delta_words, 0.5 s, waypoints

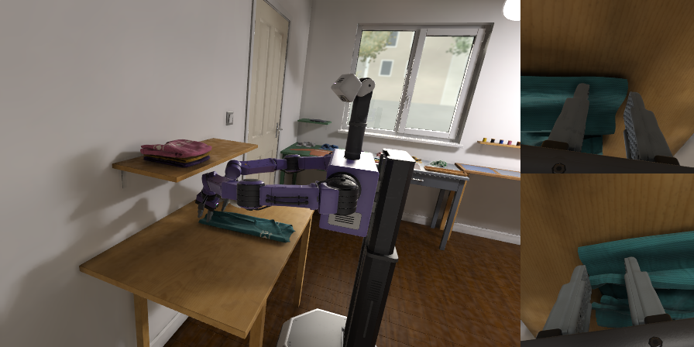R -164 597 1320, -29 95 -12, 93 25 -28, 35. L -217 597 1198, -17 95 27, -92 -26 31, 36. Base. Camera 638, 2 29 96, 100 -7 0

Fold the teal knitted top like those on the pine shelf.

R left 15 down 23 away 3 tipnear 3 cw 1 tipright 10 L left 5 down 22 away 9 tipnear 3 ccw 1 tipright 10 B500500500
